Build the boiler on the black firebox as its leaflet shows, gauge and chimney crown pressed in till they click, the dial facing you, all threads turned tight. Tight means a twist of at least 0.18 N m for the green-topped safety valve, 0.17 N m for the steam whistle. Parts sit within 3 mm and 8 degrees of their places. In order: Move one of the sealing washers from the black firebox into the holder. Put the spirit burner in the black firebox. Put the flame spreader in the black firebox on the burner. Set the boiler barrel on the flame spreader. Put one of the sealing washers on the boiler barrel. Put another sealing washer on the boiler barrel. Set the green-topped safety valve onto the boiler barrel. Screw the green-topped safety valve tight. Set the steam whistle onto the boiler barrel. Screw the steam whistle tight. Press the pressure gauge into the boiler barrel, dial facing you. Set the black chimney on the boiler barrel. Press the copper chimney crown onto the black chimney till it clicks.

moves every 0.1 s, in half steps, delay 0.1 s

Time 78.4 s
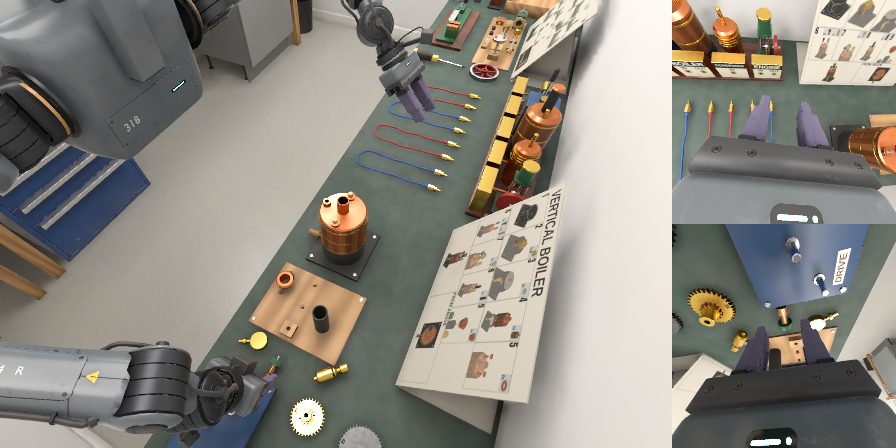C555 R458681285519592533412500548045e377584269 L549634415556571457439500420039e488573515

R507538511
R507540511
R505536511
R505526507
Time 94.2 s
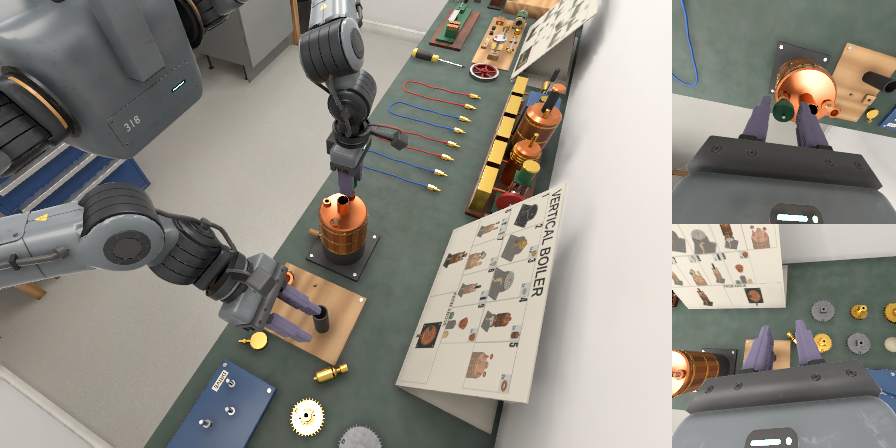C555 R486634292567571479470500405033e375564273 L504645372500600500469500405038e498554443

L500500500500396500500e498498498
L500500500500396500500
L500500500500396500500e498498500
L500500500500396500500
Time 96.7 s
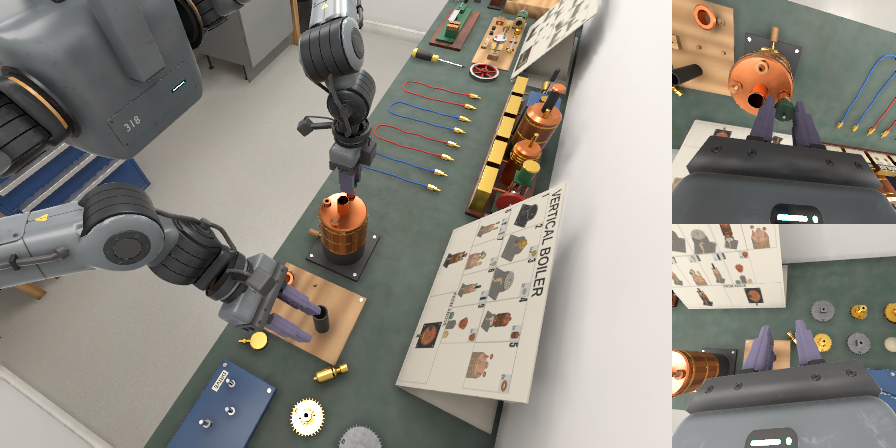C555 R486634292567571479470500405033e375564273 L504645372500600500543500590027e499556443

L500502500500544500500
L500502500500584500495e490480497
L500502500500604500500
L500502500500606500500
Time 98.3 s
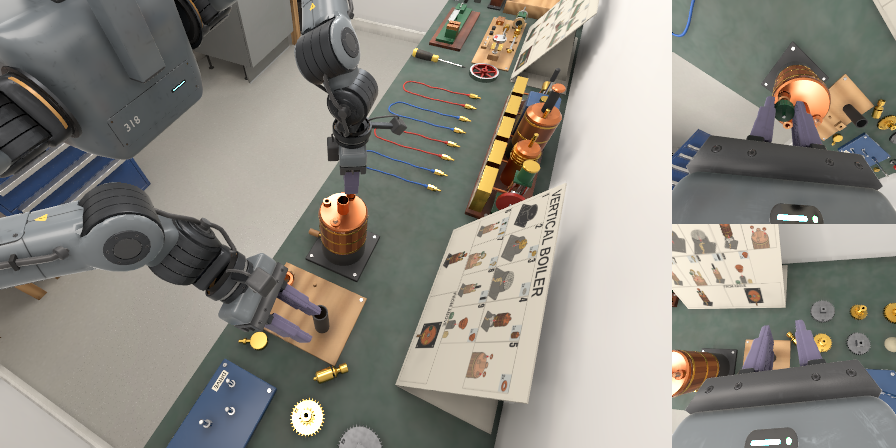C555 R486634292567571479470500405033e375564273 L504645372500600500493500400027e490542440

L500502500500606500500e502502500
L500502500500606500500
L500502500500606500500e500498500
L500502500500606500500e504506502
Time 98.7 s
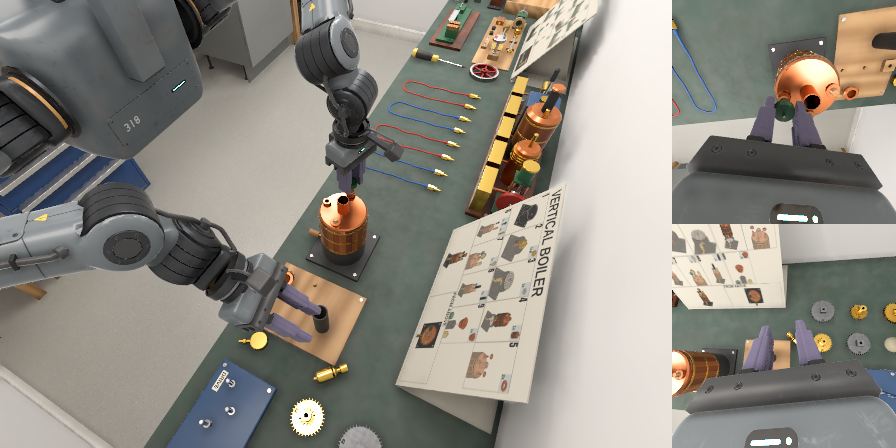C555 R486634292567571479470500405033e375564273 L504645372500600500423500437027e490542439

L500502500500606500500e502504500
L500502500500606500500e502502502
L500502500500606500500
L500502500500606500500e500500500
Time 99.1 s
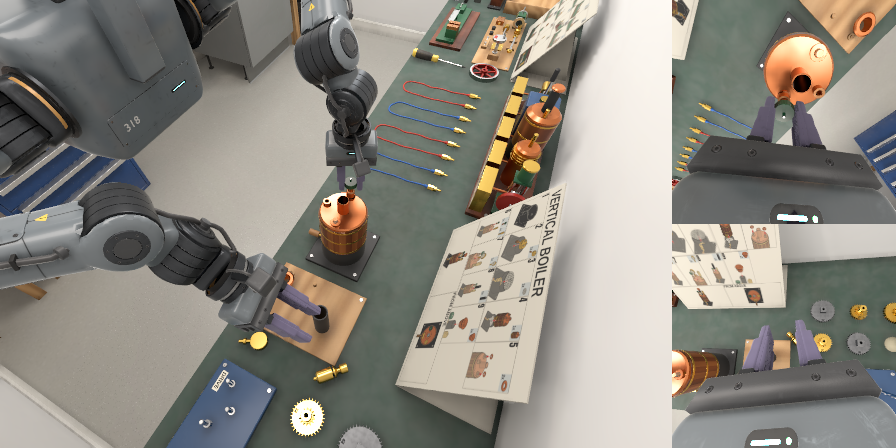C555 R486634292567571479470500405033e375564273 L504645372500600500401500512027e490542439

L500502500500606500500e504504502
L500502500500606500500e504504502
L500502500500606500500
L500502500500606500500
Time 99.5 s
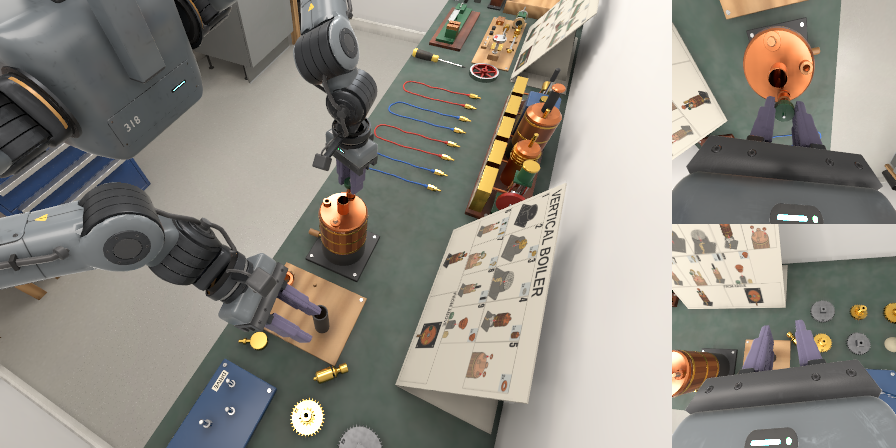C555 R486634292567571479470500405033e375564273 L504645372500600500441500581027e490542439

L500502500500606500500
L500502500500598500500
L500502500500560500500
L500502500500522500500
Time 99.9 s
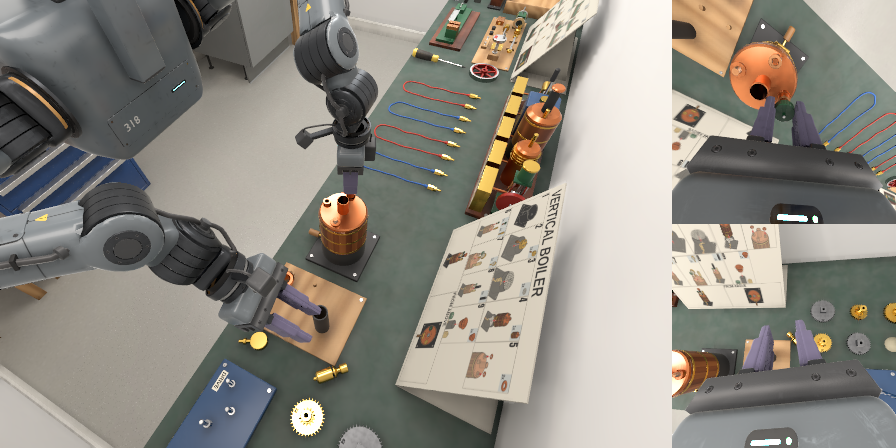C555 R486634292567571479470500405033e375564273 L504645372500600500515500599027e486538438

hold
hold
L500502500500498500511
hold
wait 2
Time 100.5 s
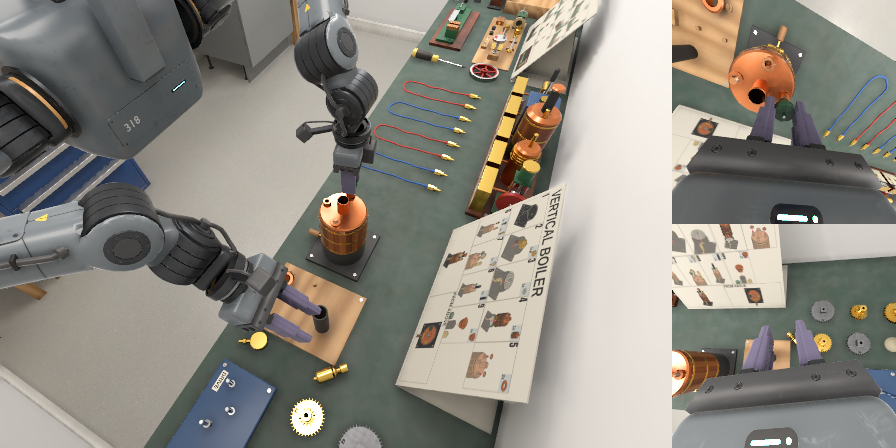C555 R486634292567571479470500405033e375564273 L504645372500600500525500597027e486537437

hold
hold
L500500500500492500500
L500500500500454500500
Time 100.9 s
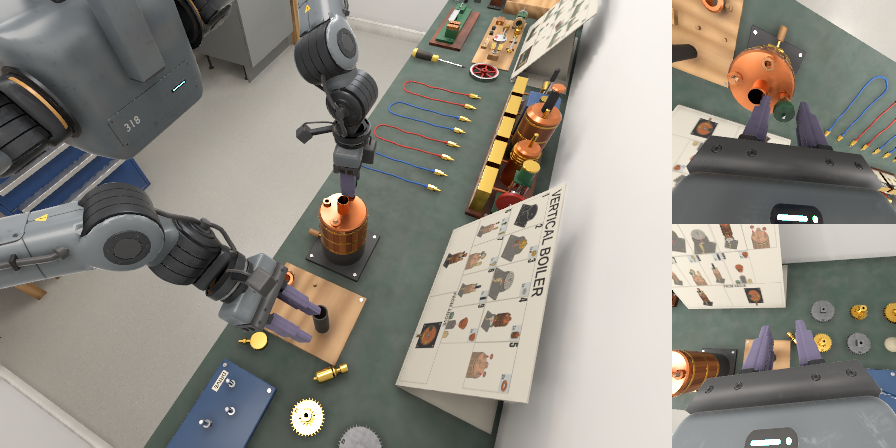C555 R486634292567571479470500405033e375564273 L504645372500600500524500597038e486537437

L500500500500414500500
L500498500500398500500
L500500500500396498500
L500500500500394500500
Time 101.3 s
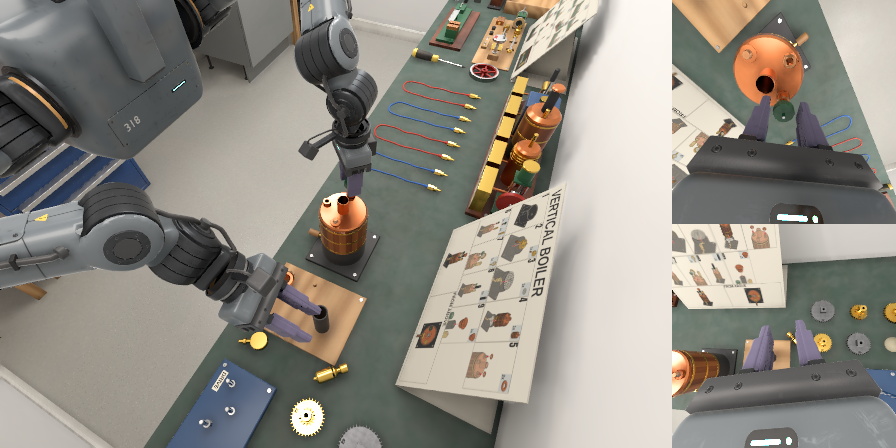C555 R486634292567571479470500405033e375564273 L504645372500600500462500592038e489541439

L500500500500394500500
L500500500500394500500e514520505
L500500500500396500500
L500500500500396500500
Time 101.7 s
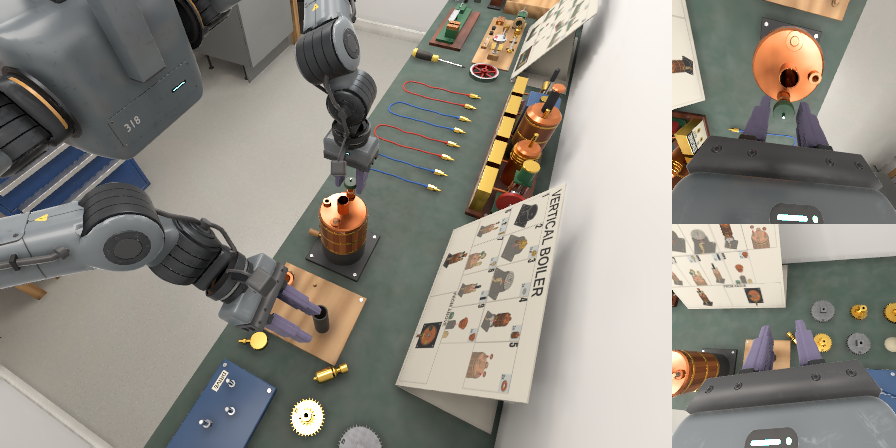C555 R486634292567571479470500405033e375564273 L504645372500600500407500536038e493546441

L500500500500394500500
L500502500500394500500
L500500500500394500500
L500500500500394500500e510516503
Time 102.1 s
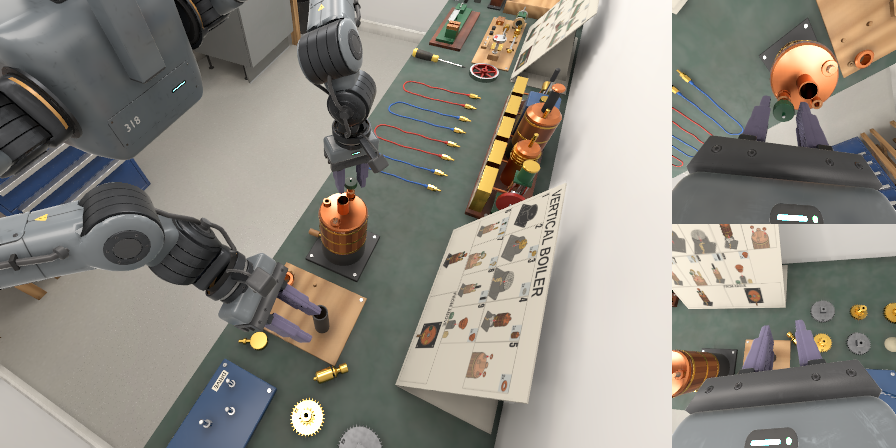C555 R486634292567571479470500405033e375564273 L504645372500600500410500457038e497552442

L500500500500396500500e500498498
L500500500500396500500
L500500500500394500500e500502500
L500502500500394500500e498498500
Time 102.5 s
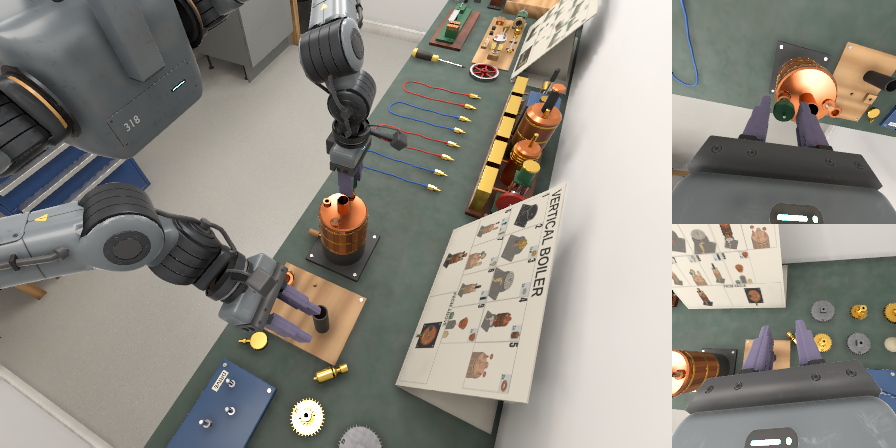C555 R486634292567571479470500405033e375564273 L504645372500600500468500405038e498554443

L500500500500396500500e500500498
L500500500500394500500e498498498
L500500500500394500500e498500498
L498500500500394500500e498498498
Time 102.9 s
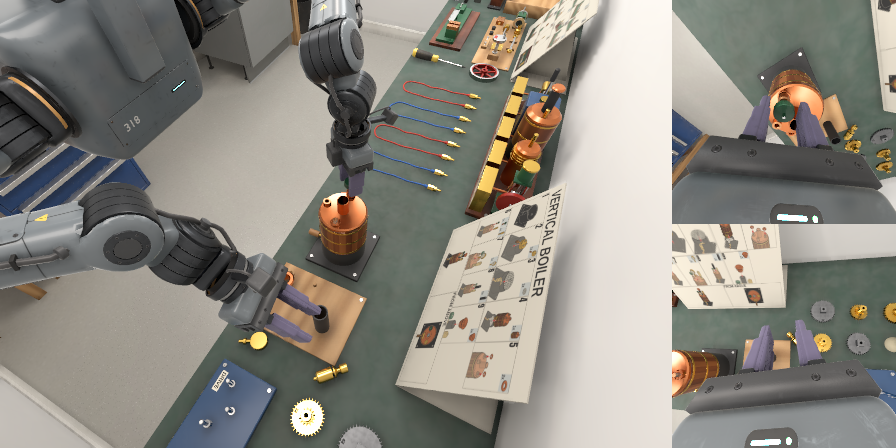C555 R486634292567571479470500405033e375564273 L504645372500600500547500412038e498554443

L500500500500394500500
L500500500500394500500e500500498
L500500500500394500500e498496500
L500498500500396500500e498496500
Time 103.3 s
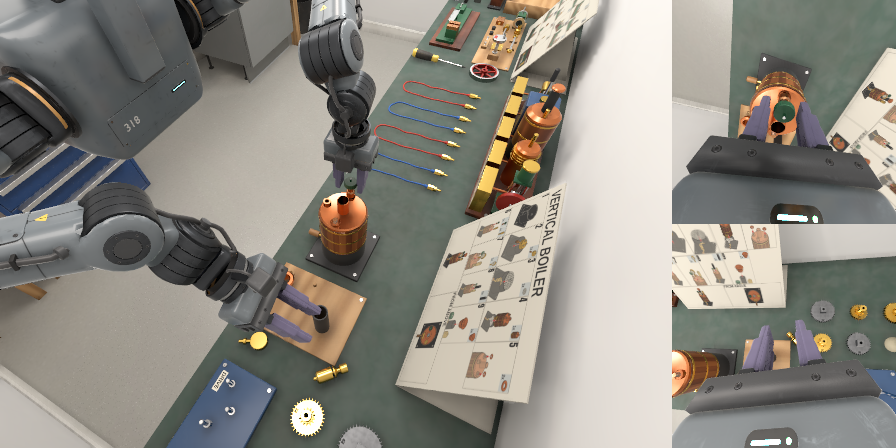C555 R486634292567571479470500405033e375564273 L504645372500600500596500473038e498554443

L500500500500394500500e500502500
L500500500500394500500e502504500
L500502500500394500500e500500500
L500500500500394500500
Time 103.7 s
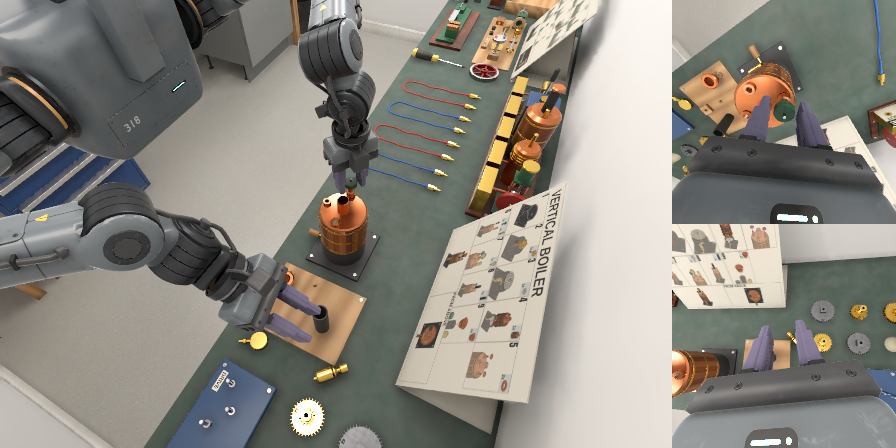C555 R486634292567571479470500405033e375564273 L504645372500600500586500551038e498554443

L500500500500402500500e508514503
L500500500498440500500
L500500500500480500500
hold
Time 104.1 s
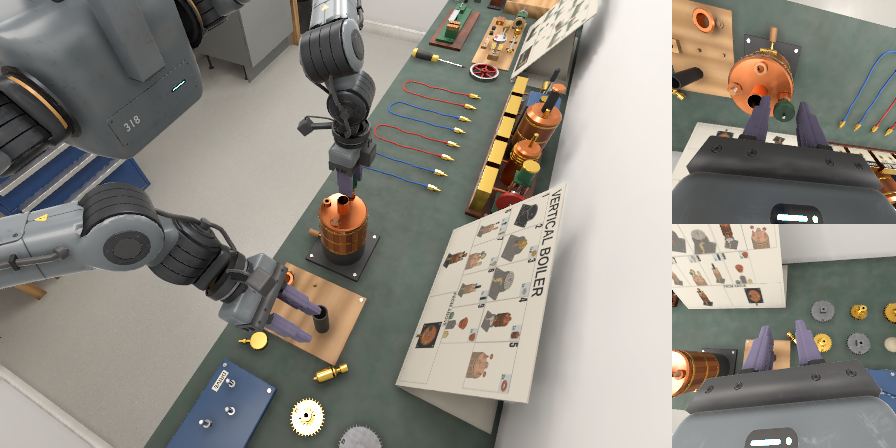C555 R486634292567571479470500405033e375564273 L504645372500600500545500589038e499556443

hold
L500500500500500500486
hold
hold
hold
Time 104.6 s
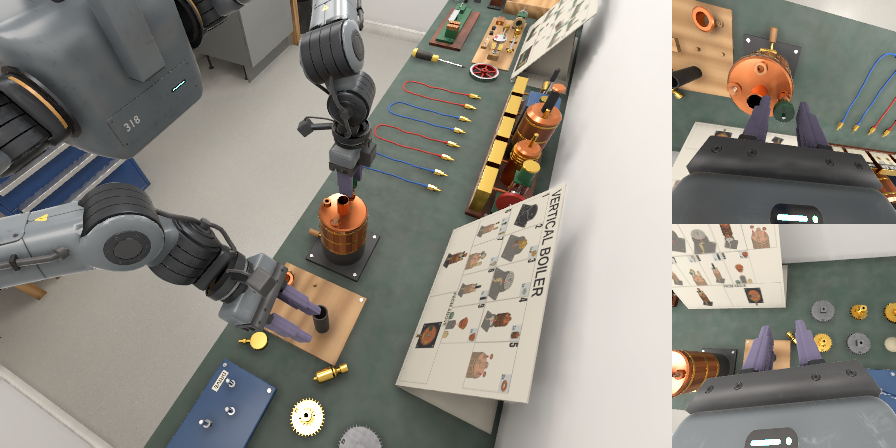C555 R486634292567571479470500405033e375564273 L504645372500600500544500590034e499556443

hold
hold
L500500500500508500495
L500500500500546500500
L500500500500586500500e490480499
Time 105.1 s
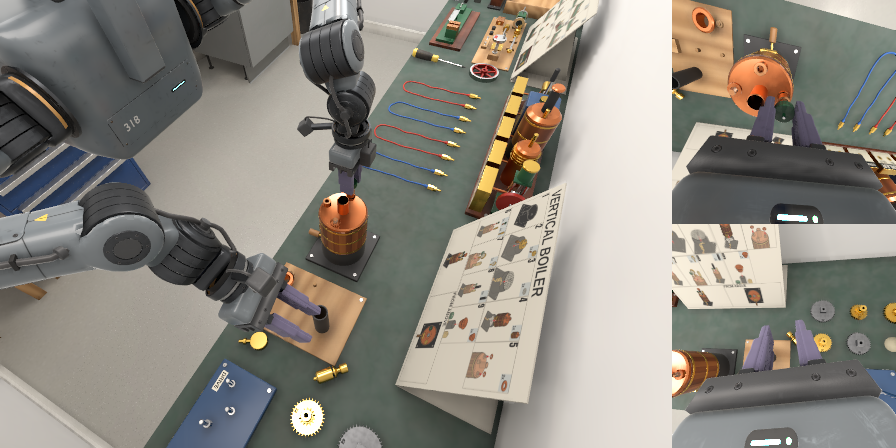C555 R486634292567571479470500405033e375564273 L504645372500600500547500588027e499556443

L500500500500602500500
L500500500500604500500
L500500500500606500500e486476495
L500500500500606500500
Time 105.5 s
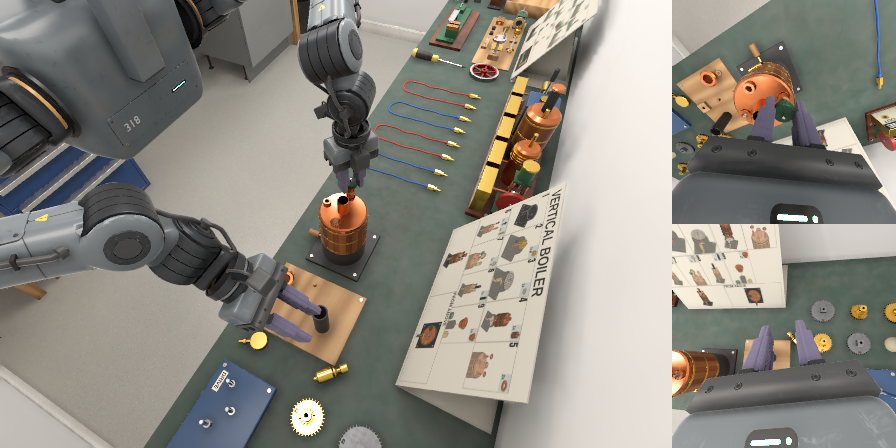C555 R486634292567571479470500405033e375564273 L504645372500600500593500536027e497552442

L500500500500606500500e483474492
L500500500500606500500
L500500500500606500500
L500500500500606500500e481474490
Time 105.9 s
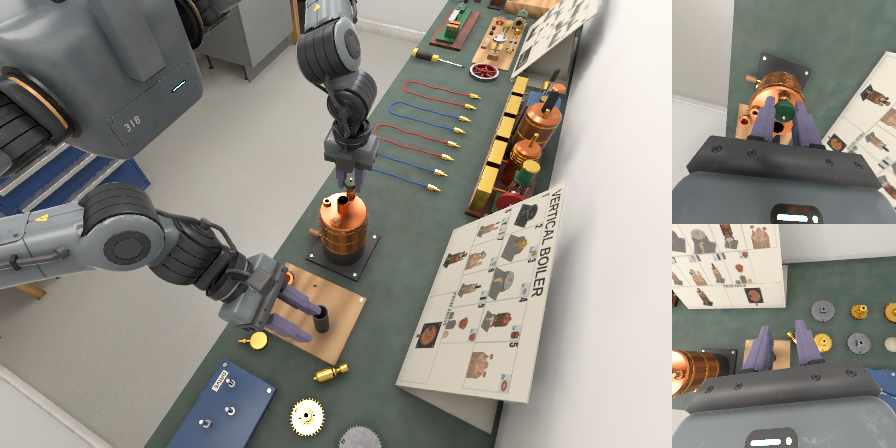C555 R486634292567571479470500405033e375564273 L504645372500600500590500457027e494547441

L498500500500606500500
L498500500500606500500e491490493
L498500500500606498500e500502498
L498500500500604498500e500500498
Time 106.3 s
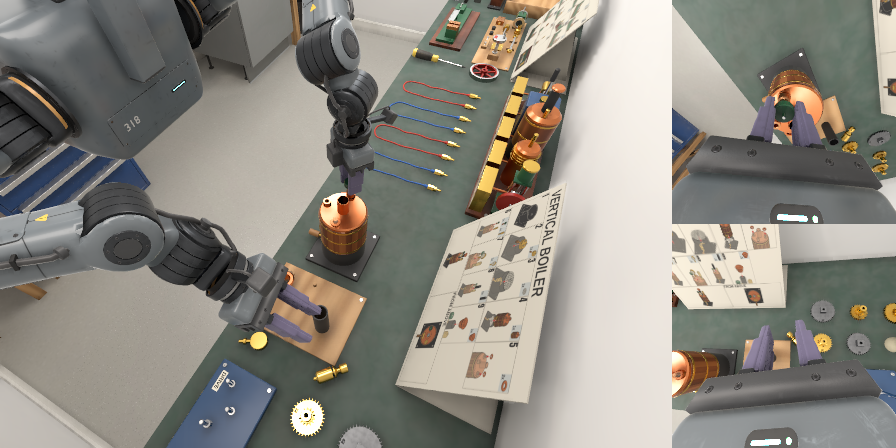C555 R486634292567571479470500405033e375564273 L504645372500600500531500405027e491543440

L498500500500606500500e500500498
L498500500502606500500e498498498
L498500500502606500500e500502500
L500500500502606500500e500500500
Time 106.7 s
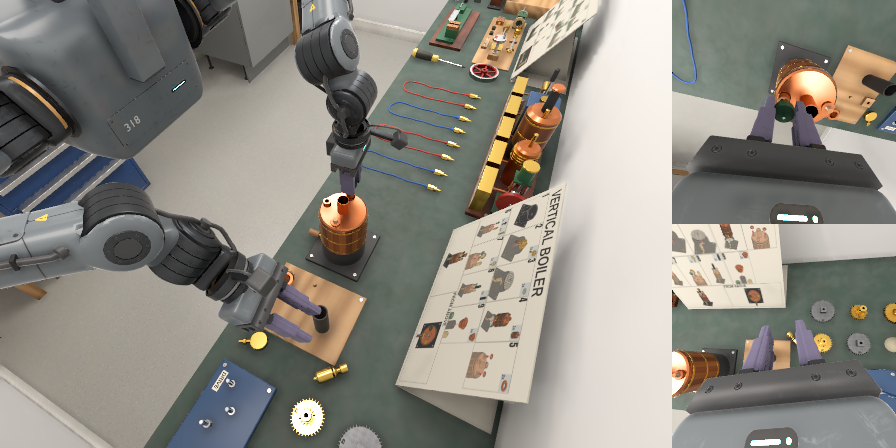C555 R486634292567571479470500405033e375564273 L504645372500600500453500412027e491542440

L500500500500606500500e500500500
L500500500500606500500
L500500500500606500500e498498500
L500500500500606500500e504506502
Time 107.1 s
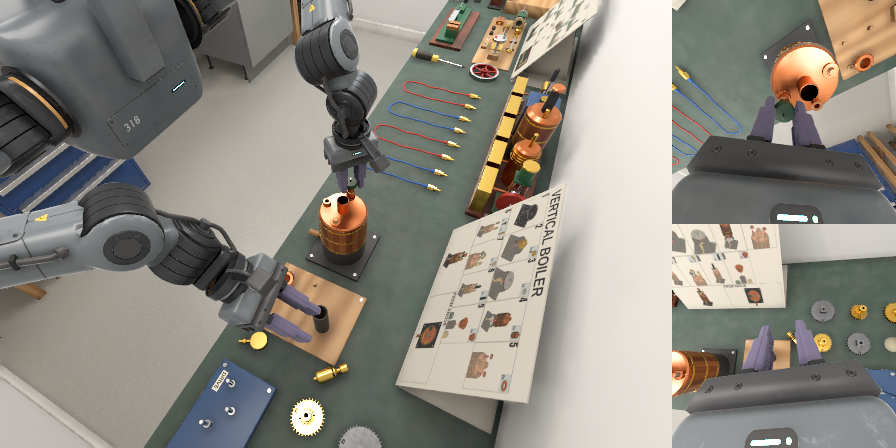C555 R486634292567571479470500405033e375564273 L504645372500600500404500473027e490542439

L500500502500606500500e502502500
L500500500500606500500e502502500
L500500500500606500500e502502500
L500500500500606500500e500502500
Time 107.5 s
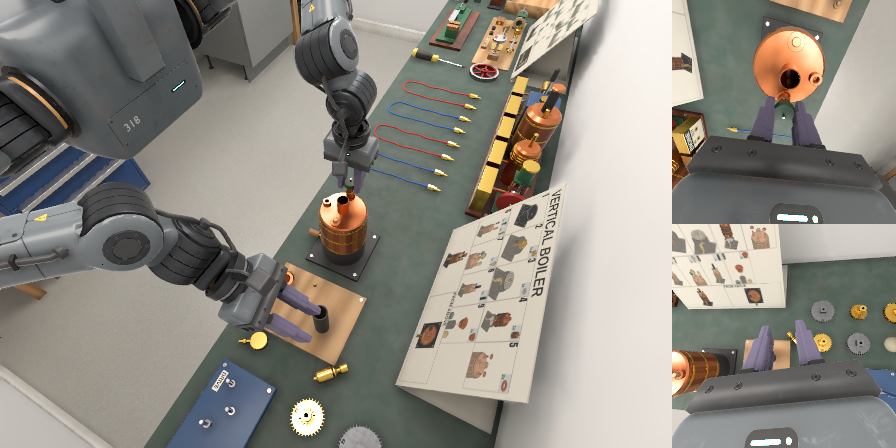C555 R486634292567571479470500405033e375564273 L504645372500600500414500552027e490542440

L502500500500604500500
L502500500500604500500
L502500500500606498500
L502500500500600498500
